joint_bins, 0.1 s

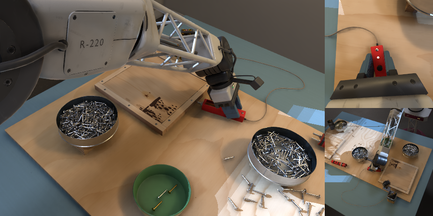R joints -3 48 17 58 -39 55 -82, 1176 -31 27, 16 -50 -85, -95 -31 0, 28. Camera 571 -215 601, 57 42 -70, 64 -77 6

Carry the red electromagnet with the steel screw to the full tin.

128 127 128 129 128 128 128 0
